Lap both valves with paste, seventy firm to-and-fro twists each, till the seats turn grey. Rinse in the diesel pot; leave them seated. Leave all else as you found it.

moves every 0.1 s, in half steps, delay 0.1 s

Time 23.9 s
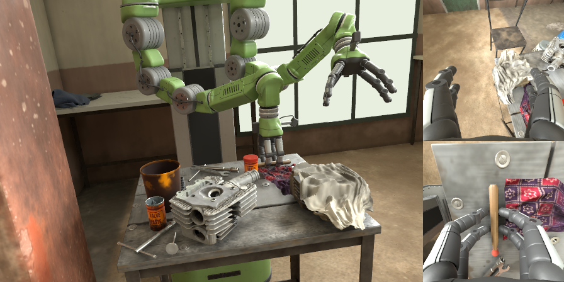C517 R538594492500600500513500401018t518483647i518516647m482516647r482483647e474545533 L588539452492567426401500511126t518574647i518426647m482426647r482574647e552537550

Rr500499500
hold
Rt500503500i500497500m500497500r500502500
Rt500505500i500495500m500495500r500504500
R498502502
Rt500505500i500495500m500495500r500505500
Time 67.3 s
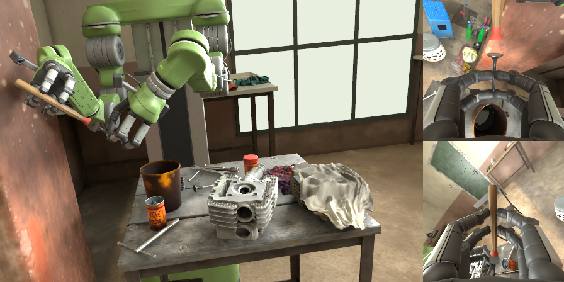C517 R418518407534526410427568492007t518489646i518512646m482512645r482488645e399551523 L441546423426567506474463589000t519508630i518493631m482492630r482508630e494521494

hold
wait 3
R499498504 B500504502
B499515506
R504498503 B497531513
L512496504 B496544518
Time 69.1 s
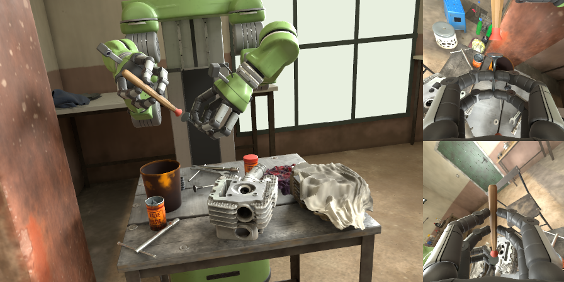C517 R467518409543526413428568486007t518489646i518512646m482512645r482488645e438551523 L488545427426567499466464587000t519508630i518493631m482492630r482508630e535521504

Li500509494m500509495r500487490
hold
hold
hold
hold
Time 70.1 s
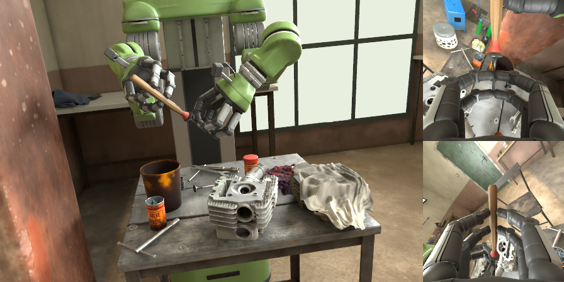C517 R471521411543527414429569486007t518489646i518512646m482512645r482488645e439553525 L490545428425567498466464587000t519508630i518493631m482492630r482508630e535521504

R507506509
R505506507
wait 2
Lt500498499i500507496m500507497r500490493
Lt500499500i500502499m500503499r500496498
Lt500501500i500499500m500499500r500501500
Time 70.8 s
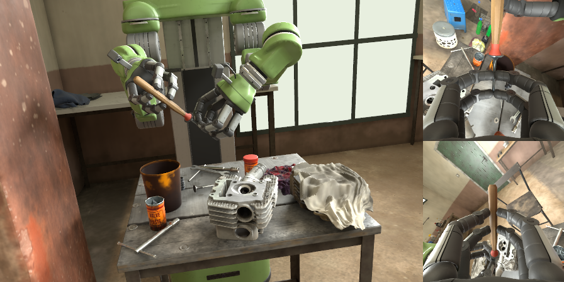C517 R471522412543526413429569486007t518489646i518512645m482512645r482489645e439554527 L490546428426567499466464587000t519508630i518493631m482492630r482508630e535521504

hold
Lt500502500i500498500m500498500r500503500
Lt500503500i500497500m500497500r500503500
Lt500508500i500491500m500492500r500508500
hold
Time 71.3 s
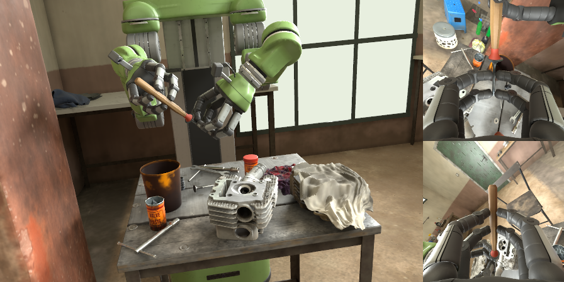C517 R472523413543527414429569486007t518489646i518512645m482512645r482488645e439554527 L490545428425567498466464587004t519511631i518491631m482490630r482510631e535521504

hold
hold
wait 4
Lt500502502i500498502m500497502r500502502
Lt500514511i500486511m500486511r500514511
Lt500532517i500465518m500465518r500535518
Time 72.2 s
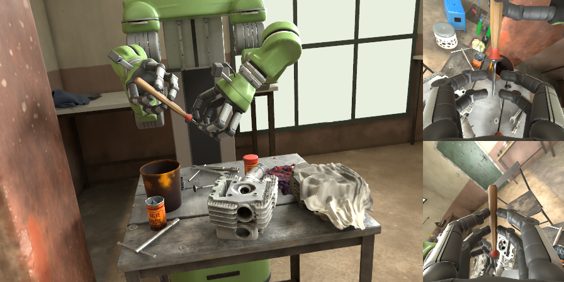C517 R472522413543527414429569486007t518489646i518512645m482512645r482488645e439554527 L490545428425567498466464587020t519518632i518482632m482482631r482518632e535521504

Lt500547514i500455514m500455514r500545514
Lt500540506i500460506m500460506r500540506
Lt500525500i500473499m500474499r500527499
Lt500512498i500486498m500486498r500514498
hold
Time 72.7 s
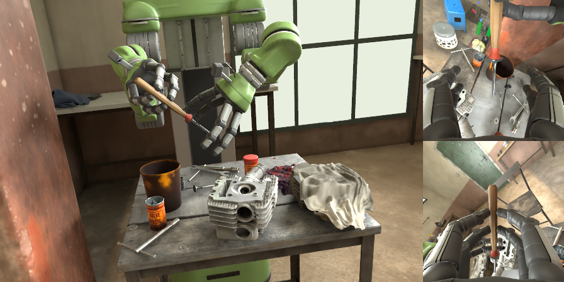C517 R472522413543527414429569486007t518489646i518512645m482512645r482488645e439554527 L490545428425567498466464587120t519568648i518433648m482433648r482567648e535521504

hold
hold
L512488504t500490500i500505500m500506500r500495500
R504500499498500502500 L524480503t500487500i500510500m500512500r500489500
R528506486489492519500 L538478499494502501500i500511500m500512500r500489500
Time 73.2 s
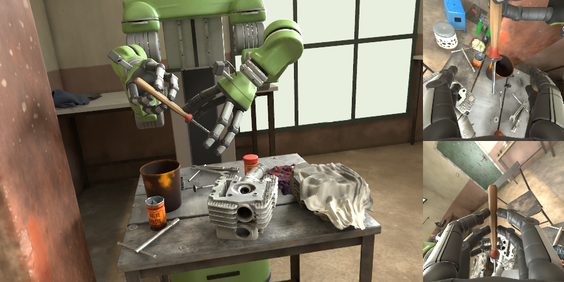C517 R472522412543526414429569486007t518489646i518512645m482512645r482488645e439554527 L491544428426567498466464587123t519569647i518430647m482430647r482570647e536520504

R556514471483482536500 L551484493486508500500t500492499i500510499m500511499r500490499
R581522457478478545500 L567498485476514501500t500494500i500510500m500511500r500490500
R596528447475478547500 L580512477465518501500t500495500i500510500m500511500r500489500
R600530447478482539500 L589522472456522500500t500495500i500511500m500512500r500488500
R595528453484486528500 L595528469449524501500t500494500i500511500m500512500r500489500
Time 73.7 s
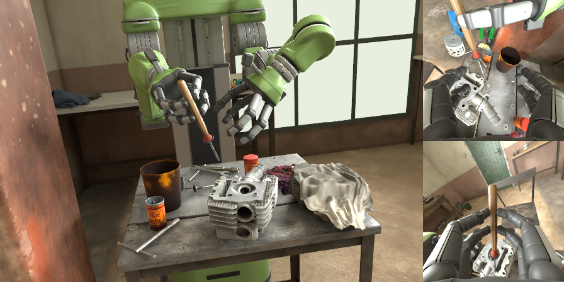C517 R491528401548527416415537463007t518489646i518512645m482512645r482488645e445553519 L509544423425565493476484596094t519556647i518446647m482448647r482553647e543519503

R578530464490492517500 L597532469447526501500t500493500i500511500m500512500r500489500
R558532478495496507500 L595530469447526501500t500492500i500511500m500505500r500490500
R533532494498498502500 L582526473454522500500t500492500i500504500m500505500r500495500
R511528508 L566520479464516499500t500491500i500505500r500496500
R501518510 L536510491480510499500t500501500i500501500m500501500r500499500
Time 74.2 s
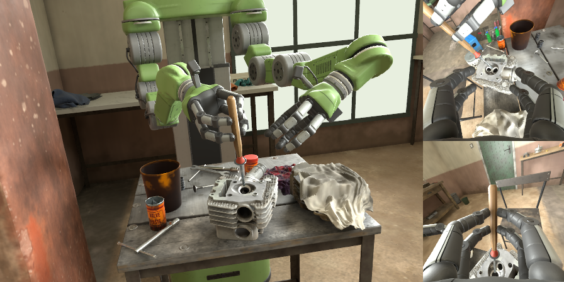C517 R507536394549527417413524456007t518489646i518512645m482512645r482488645e453552512 L532551415421559483497525597071t519546647i518459647m482459647r482540647e557524499

Lt500498500i500509499m500508499r500492499
Lt500498500i500501500m500501500r500499500
R498500502500500500500 Lt500495500
Lt500499500i500499500m500499500r500501500
R498498502 Lt500497500i500499500m500499500r500501500
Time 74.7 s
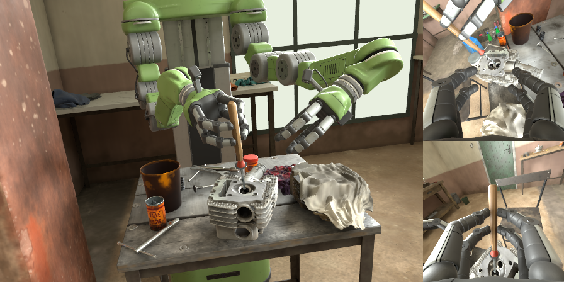C517 R507539395549527417413524456007t518489646i518512645m482512645r482488645e452553514 L536553413420557481501533594062t519540647i518463647m482463647r482537647e560523498

Lm500499500r500501500
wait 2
R497498504
R497502506
R499506506
R501510506
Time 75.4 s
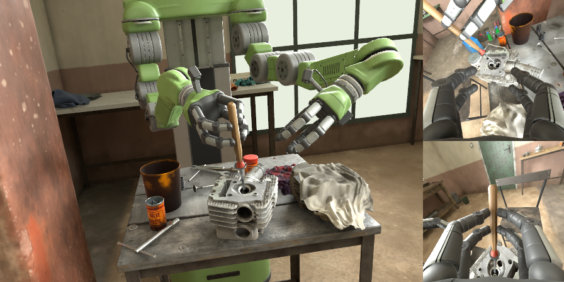C517 R507539396549527417413524456007t518489646i518512645m482512645r482488645e452554514 L536553413420558481501533594060t519538647i518463647m482462647r482538647e560523498

R501512508
R499512508
hold
hold
hold
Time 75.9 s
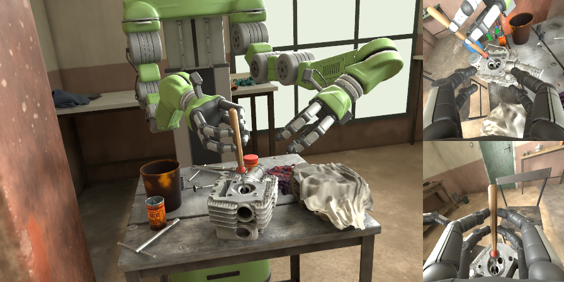C517 R508542397549527417413524456007t518489646i518512645m482512645r482488645e452555516 L536553413420558481501533594060t519538647i518463647m482462647r482538647e560523498

R499502504
R499504504
R499506504
R497506504
R497506506
R499504506
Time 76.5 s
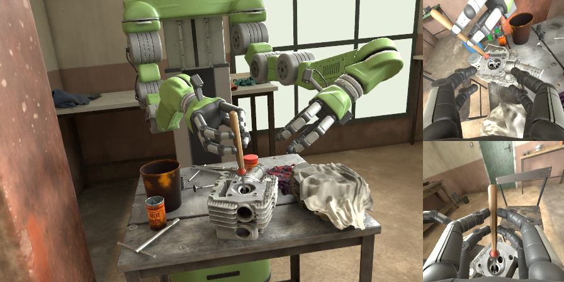C517 R508544397549527417413524456007t518489646i518512645m482512645r482488645e452556516 L536553413420558481501533594060t519538647i518463647m482462647r482538647e560523498

hold
hold
hold
R499516508500500502500
R502536516
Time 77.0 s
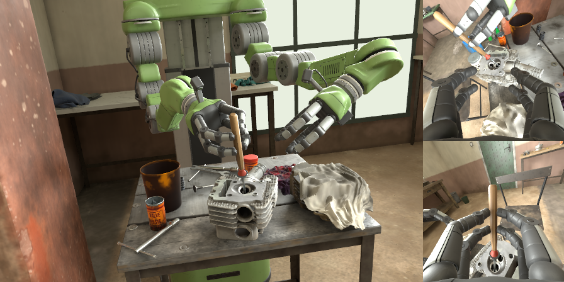C517 R508545398549527417413524456007t518489646i518512645m482512645r482488645e452556517 L536553413420558481501533594060t519538647i518463647m482462647r482538647e560523498

R503546521
R503542521
R502530516
R501516510
R501508506
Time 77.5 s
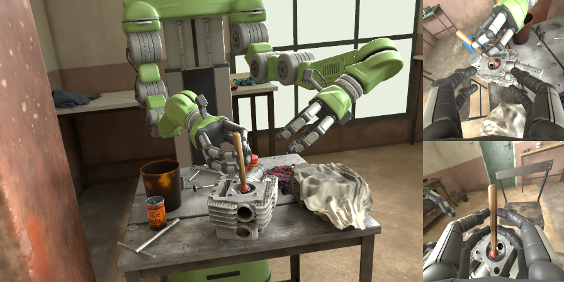C517 R509555402549527417413524456007t518489646i518512645m482512645r482488645e450561522 L536553413420558481501533594060t519538647i518463647m482462647r482538647e560523498

hold
hold
L484492526500496500500t500497500i500503500m500503500r500497500
L467486552502492502500t500495500i500505500m500505500r500495500e477564549
L452486570505484505500t500495500r500495500e466586570
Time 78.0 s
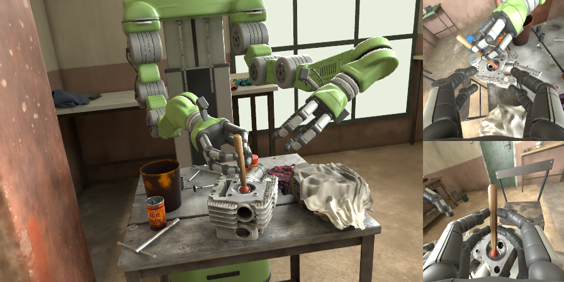C517 R509556402549527417413523456007t518489646i518512645m482512645r482488645e450561523 L534552416421558479499533594057t519537647i518463647m482463647r482537647e559525500

L443488577509474507500t500495500i500505500m500505500r500495500e460588585
L443504575513460510500t500498500m500502500r500498500e456588599
Re500498498 L451520564516448514500t500494499i500509499m500508499r500492499e453588605
L467536550520440517500t500499500i500502500m500501500r500498500
L483548538520436517500t500494499i500507499m500507499r500492499
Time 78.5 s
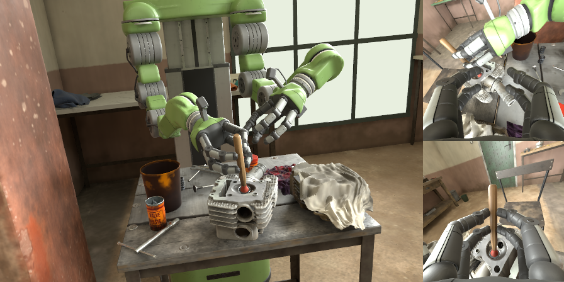C517 R509556402549527417413523456007t518489646i518512645m482512645r482488645e450561523 L521553434428555457462522590042t519530646i518472647m482470646r482530646e548550525

L498558528520436517500t500501500i500498500m500499500r500501500
L505562519518442515500
L503560505513456510500
L497552494509470507500i500498500
L490536484503484505500
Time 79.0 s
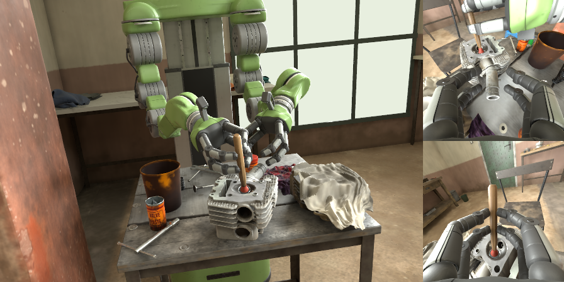C517 R509556402549527417413523456007t518489646i518512645m482512645r482488645e450561523 L522569438450556434421502561043t519530646i518471646m482471646r482529646e539563548

L486522482
L490510486
hold
hold
hold
Lt500496500i500505500m500504500r500496500
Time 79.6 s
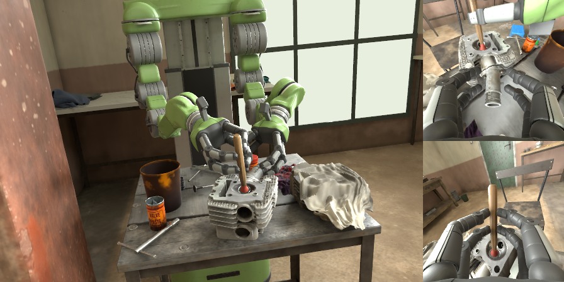C517 R509556402549527417413524456007t518489646i518512645m482512645r482488645e450561523 L520574434452555432418500558044t519530646i518470646m482470646r482529646e538565548

hold
Lt500496500r500496500
L497498504t500496500i500505500m500504500r500496500
Lt500496500i500505500m500504500r500496500
L500500502t500496500r500496500
Lt500496500i500505500m500504500r500496500
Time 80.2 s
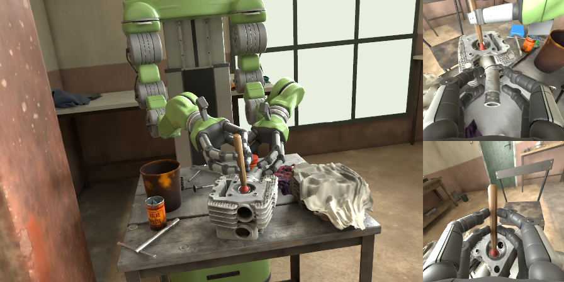C517 R509556402549527417413523456007t518489646i518512645m482512645r482488645e450561523 L519573434452555432418500558031t519524646i518477646m482476646r482524646e538565549

Lt500496500i500505500m500499500r500496500
Lt500496500r500496500
Lt500496500i500505500r500501500
Lt500496500i500505500r500501500
Lt500496500
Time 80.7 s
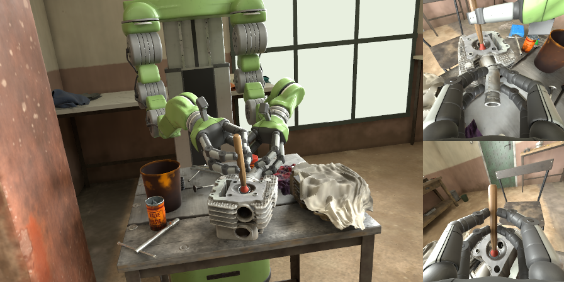C517 R509556402549527417413523456007t518489646i518512645m482512645r482488645e450561523 L519574434452555432418500558018t519518646i518484646m482476646r482521647e538565549

Lt500496500i500505500
Lt500496500i500505500
Lt500496500i500505500
Lt500496500i500505500
Lt500496500i500505500
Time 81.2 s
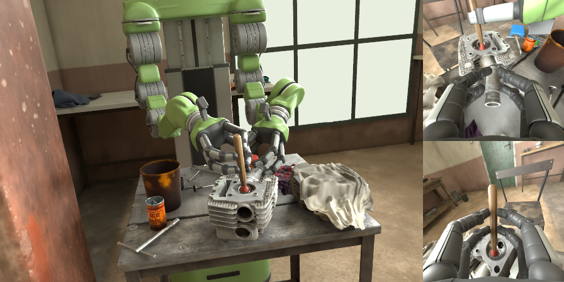C517 R509556402549527417413523456007t518489646i518512645m482512645r482488645e450561523 L520574434452555432418500558006t519512646i518490647m482475646r482522647e538565549

Lt500496500i500504500
Lt500496500
Lt500498500i500501499r500499500
Lt500497498i500507497m500506499r500493498
Lt500498500i500502499m500501500r500498500
Lt500497500i500502500m500504500r500500501
Lt500498499i500504498r500496499
Lt500497498i500506497m500504499r500495498
Lt500496498i500508497m500505499r500493498
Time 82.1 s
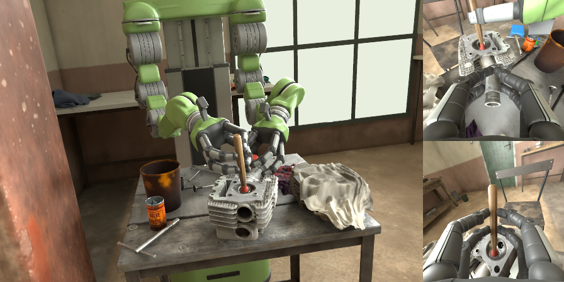C517 R509556402549527417413523456007t518489646i518512645m482512645r482488645e450561523 L520574434452555432418500558000t519507647i518493647m482477646r482521647e538565549

hold
hold
hold
hold
Li500506497
Lt500496498
hold
hold
Li500505498
Lt500497499
hold
hold
Lt500497498
hold
hold
hold
Lt500497499
Li500504498
hold
hold
hold
hold
Lt500498499
hold
Ri500463475r500534480
hold
hold
hold
hold
hold
Lt500498498
hold
hold
hold
Lt500497499
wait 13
Li500503498
Lt500498499
hold
hold
hold
hold
hold
hold
hold
hold
hold
hold
hold
hold
R496502499499476492500
R494504499496454483500
R490506499495448479500
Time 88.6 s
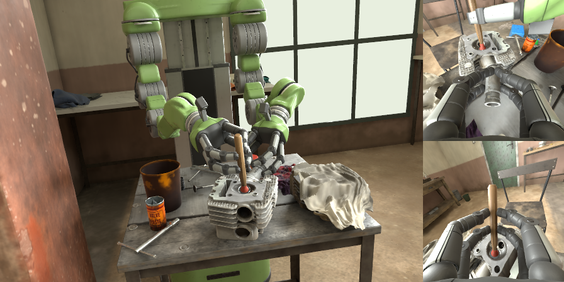C517 R509556402555526421417525450007t518489646i518512645m482512645r482489645e449561522 L520574434452555432418500558000t519508646i518495646m482477647r482520647e538565549

R492506497497450479500
R494504499496458483500
R496504501495470489500
R498502502499488496500 L500498502
R499502504502504502500 Lt500497499
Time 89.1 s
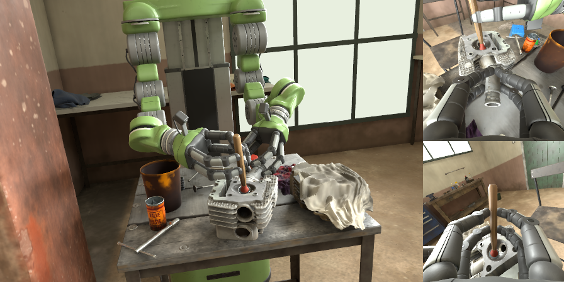C517 R508556402584512448447533422007t519489646i518512645m482512645r482488646e444560510 L519574434452555432418500558000t519508646i518495646m482477647r482520647e538565549

R503502506503522510500
R505502507504538517500
R505502507505548519500
R507502509505552521500e528502548 Lt500498499
R507502507505554523500e532500535
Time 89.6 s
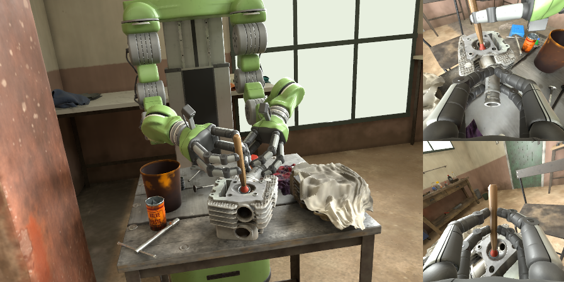C517 R509556402572519433431531435007t519489646i518512645m482512645r482488646e447562518 L519574434452555432418500558000t519507646i518495646m482477647r482520647e538565549

R507502507505556523500
R507502505505556523500
R507502505505554521500
R507502505503550519500
R506502503502540514500
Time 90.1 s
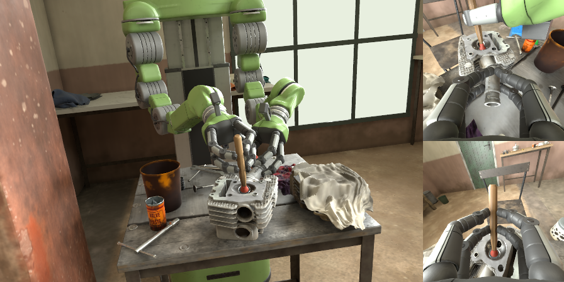C517 R509556402522534408403514482007t519489646i518512645m482512645r482489646e458559522 L519574434452555432418500558000t519508646i518495646m482477647r482520647e538565549

R502502502503526510500
R499502504501508504500
R497502504501490496500
R494504503498474488500
R492504501496460483500
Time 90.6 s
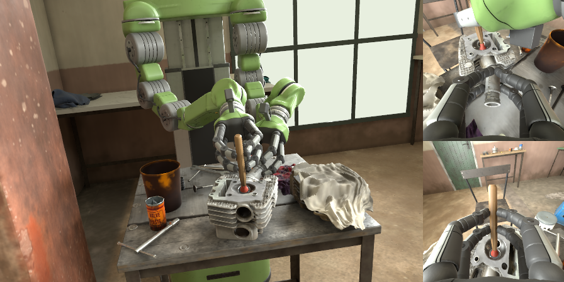C517 R510556402505536407400508498007t518489646i518512645m482512645r482489646e463556521 L520574434452555432418500558000t519508646i518495646m482477647r482520647e538564549

R492506501497450481500
R492506501497446479500
R490506499495446477500
R492506499495446477500
R492506497495446479500
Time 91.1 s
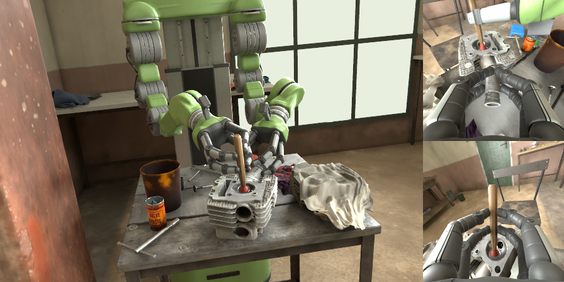C517 R509556402550528418414524455007t519489646i518512645m482512645r482489646e450560523 L519574434452555432418500558000t519508646i518495646m482477647r482520647e538564549

R494506497495448479500
R496504497495452481500
R496504499496464485500
R498502500497478492500
R502502502498496500500
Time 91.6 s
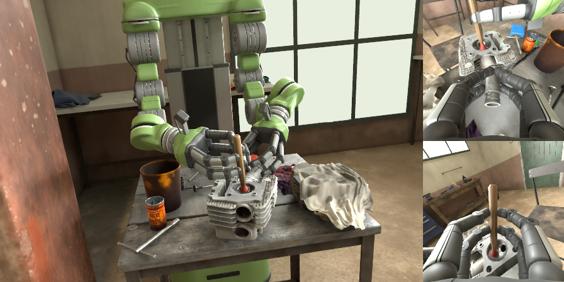C517 R508556402583513446445534424007t519489646i518512645m482512645r482488646e444560511 L519574434452556432418500558000t519508646i518495646m482478647r482520647e538564549

R503502505501514506500
R505502507504530513500
R507502507504542517500
R507502507503548519500
R509502507505552521500
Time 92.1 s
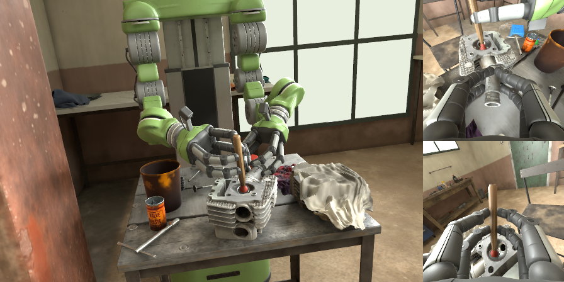C517 R508556402572519433431531434007t519489646i518512645m482512645r482489646e446561517 L519574434452555432418500558000t519508646i518495646m482478647r482520647e538564549

R509502505505554521500
R509502505505554523500
R509502505505554523500e548490501 Le500498498
R510502503503554521500
R508502503502548516500
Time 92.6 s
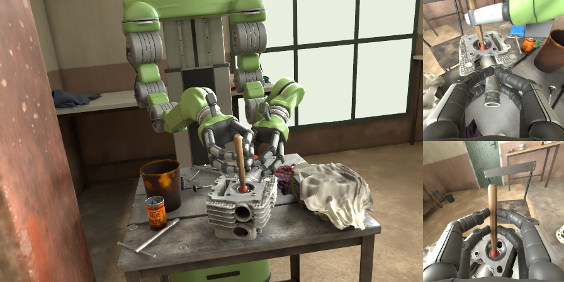C517 R509556402529533410404516475007t519489646i518512645m482512645r482489645e455557523 L519574434452555432418500558000t519508646i518495646m482478647r482520647e538564549

R506502503502534512500
R504500503501520506500
R500502502500502500500
R498502502499486494500
R496504501498470486500
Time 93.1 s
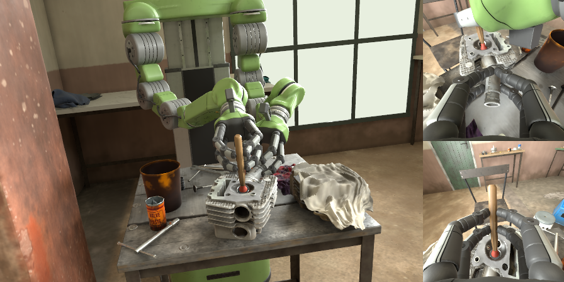C517 R509556402503536407400506500007t518489646i518512645m482512645r482489645e464555521 L520574434452555432418500558000t519508646i518495646m482478647r482520647e538564549

R494504501497456481500
R492506501495448479500
R492506501495446477500
R492506499495448477500
R494506497495448477500
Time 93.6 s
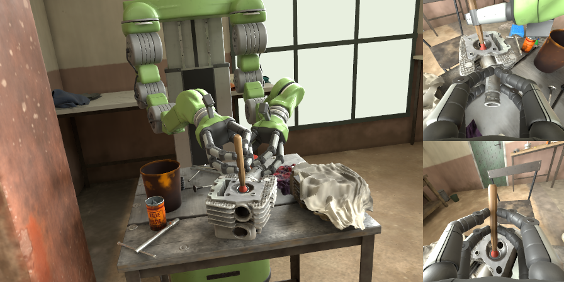C517 R509556403544530415410521461007t518489646i518512645m482512645r482489645e451558523 L519574434452555432418500558000t519508646i518495646m482478647r482520647e538564549

R494506497495448479500
R496506497495448479500
R496506497495454481500i501463476m501465479r501534479
R498504498496468485500
R500504500497480492500
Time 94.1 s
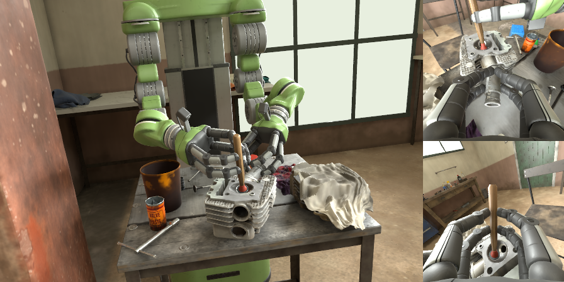C517 R508556402581515443442533426007t519489646i518512645m482512645r482489645e444559513 L519574434452555432418500558000t519508646i518495646m482478647r482521647e538564549

hold
hold
hold
hold
hold
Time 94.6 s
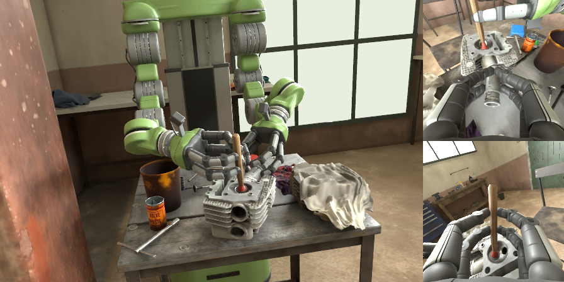C517 R507556402586511450449534421007t519489646i518512646m482512645r482489645e443558509 L519573434452555432418500558000t519508646i518495646m482478647r482521647e538564549

hold
hold
hold
hold
hold
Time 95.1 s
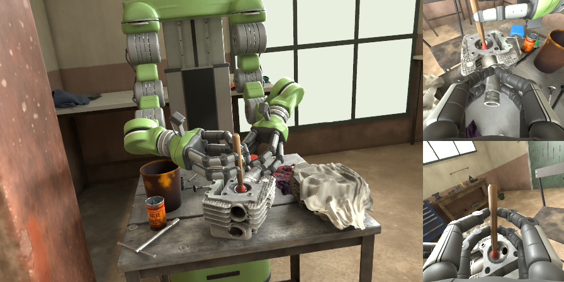C517 R507556402586511450449534421007t519489646i518512646m482512645r482489645e443558509 L519573434452555432418500558000t519508646i518495646m482478647r482521647e538564549

hold
hold
Lt500497499
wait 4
Lt500498499
hold
hold
hold
R508504503500506502500
R508504503501516506500
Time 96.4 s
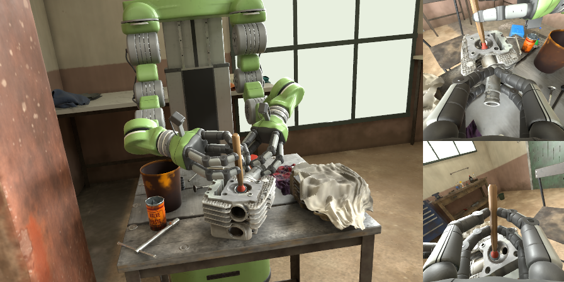C517 R507556402586511450449534421007t519489646i518512646m482512645r482489645e443558509 L519573434452555432418500558000t519507646i518494646m482478647r482521647e538564549

R509504507505530511500
R511504508504542517500
R513506508503548519500
R513506508505552519500
R511504506504542515500
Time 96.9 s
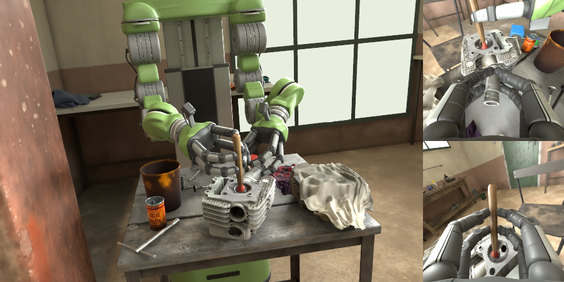C517 R508556402566522428425528440007t518489646i518512646m482512645r482489645e447559520 L519573434452555432418500558000t519507646i518494646m482477647r482520647e538564549

R507504505501522506500i501463476m501464479r501533481
Ri501463476m501464479r501532481
R504504503
hold
hold
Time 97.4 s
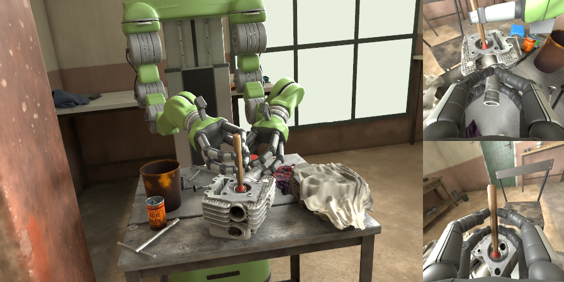C517 R508556402549527417413523456007t518489646i518512646m482513646r482490645e450558524 L519574434452555432418500558000t519507646i518494646m482477647r482520647e538564549

hold
hold
hold
hold
hold
hold
Ri501463475m501464478r501532481
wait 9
R502504502499502496500
R497504504497504492500
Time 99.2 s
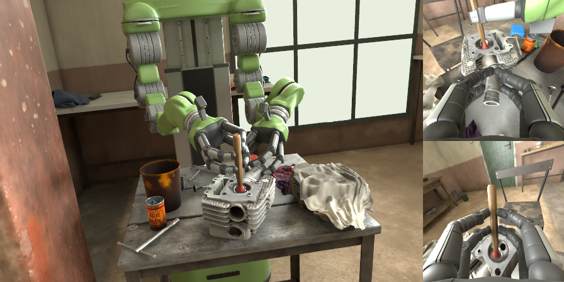C517 R508556402549527417413523456007t518489646i518512646m482513646r482490645e450558524 L519574434452555432418500558000t519507646i518494646m482477647r482520647e538564549

R497504504498504488500
R497504504498504488500i501463475m501464478r501531482
hold
R502502502
hold
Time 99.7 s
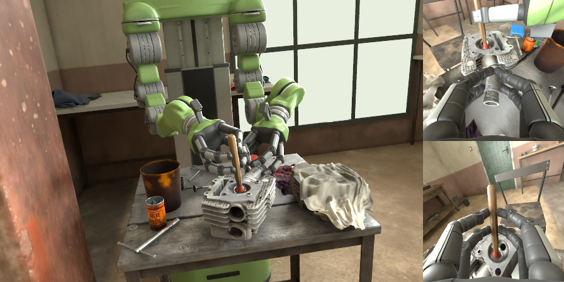C517 R507556403549523416414528458007t518489646i518512646m482513646r482490645e449559526 L519574434452555432418500558000t519507646i518494646m482477647r482520647e538564549

hold
hold
hold
R502502500499488494500
R500504500498476488500
R496506499496462483500
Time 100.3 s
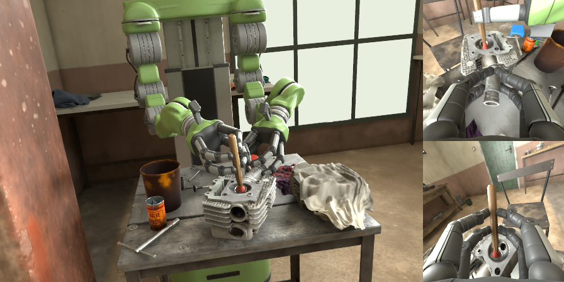C517 R507556403554521419417530453007t518489646i518512646m482513646r482490645e448560525 L519574434452555432418500558000t519507646i518494646m482477647r482520647e538564549

R496506499495454481500
R496504499495456479500i501463475m501463477r501531482
R498504500494462483500
R500502500496472487500
R500502502497482492500
